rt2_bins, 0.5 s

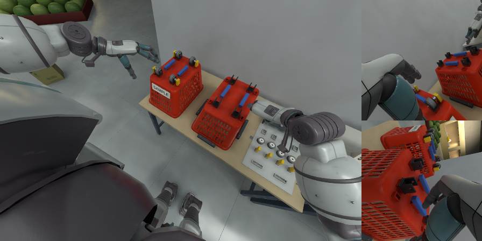R 576 -160 316, 63 -16 -76, 28 96 3, 46, tips 22 12 153, 21 104 155, 8 55 93. L 481 430 418, 31 -29 -90, -68 60 -43, 119, tips 21 14 152, 30 -130 154, 6 -130 154. Base. Camera 107 31 810, 43 23 -87, 47 -88 0

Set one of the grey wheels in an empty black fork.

0 143 63 62 129 138 94 166 128 130 128 128 125 128 128 128 129 128 128 128 128 128 128 0 128 128 128 128 128 128 128 128 128 128 128 128
